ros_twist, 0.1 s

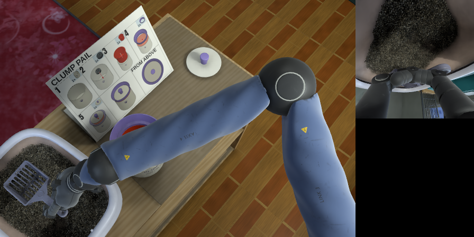R 827 138 151, 33 50 -80, -75 65 9, 0, tips 0 -2 164, 15 -26 119, -15 32 179. Base. Camera 444 -28 1173, 30 -26 -92, -65 -76 0

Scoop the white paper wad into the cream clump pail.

twist: {linear: {x: 0.000, y: 0.000, z: 0.000}, angular: {x: 0.00, y: 0.00, z: 0.00}}
gripper: {position: 0.000}
thumb: {thumb_x: 0.000, thumb_y: 0.000, thumb_z: 0.000}
index: {index_x: 0.000, index_y: 0.000, index_z: 0.000}
middle: {middle_x: 0.000, middle_y: 0.000, middle_z: 0.000}
cmd_vel: {linear: {x: 0.000, y: 0.000}, angular: {z: 0.00}}
